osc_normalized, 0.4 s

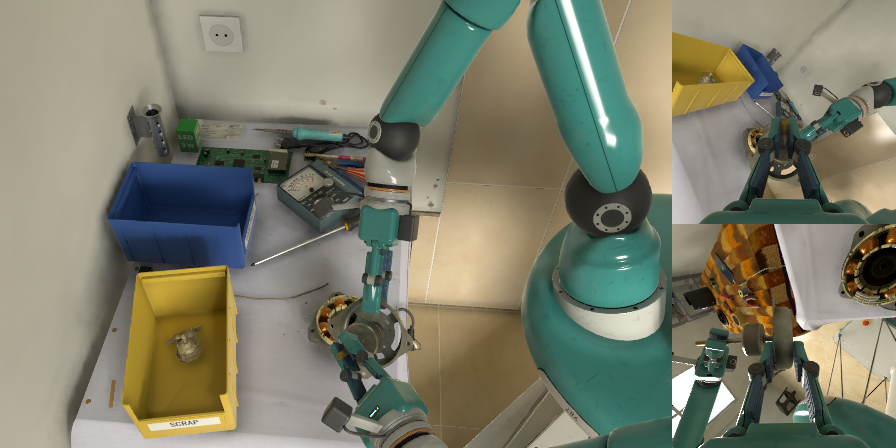R 356 -335 213, 52 45 -73, -69 -28 -66, 23. L 452 -284 250, -24 -96 -16, -72 6 69, 7. Camera 729 33 973, -42 -51 -75, -77 64 -1

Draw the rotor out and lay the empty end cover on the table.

[0.000, 0.000, 0.000, 0.000, 0.000, 0.000, 0.99, 0.127, 0.055, 0.135, -0.004, 0.006, -0.002, 0.99]
